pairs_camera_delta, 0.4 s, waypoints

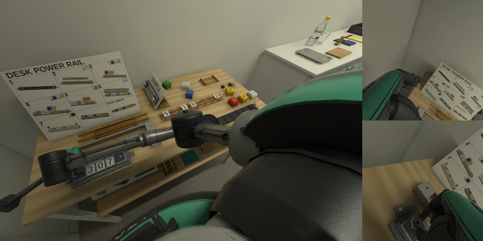R -380 185 482, -3 62 78, -79 -49 37, 4, tips 10 34 123, 16 61 124, 7 45 70, -10 42 62, -22 41 56. L -478 -3 54, 41 -18 89, 91 12 -39, 96, tips 15 12 123, 21 -106 124, 4 -106 125, -13 -107 122, -28 -104 102. Base. Head -34 49. Camera 538, 2 -63 -78

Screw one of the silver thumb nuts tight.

R: position x=-2 y=+2 z=-3 rotation rx=-0.1 ry=-0.1 rz=+0.0 grip=+13 thumb thumb_x=+5 thumb_y=-9 thumb_z=+1 index index_x=-1 index_y=+8 index_z=+1 middle middle_x=+0 middle_y=+0 middle_z=-1 ring ring_x=+0 ring_y=+0 ring_z=-1 little little_x=+0 little_y=+0 little_z=+0 | L: position x=-1 y=+1 z=-1 rotation rx=+0.1 ry=+0.0 rz=+0.0 | base forward=+0 left=+0 turn_left=+0.0
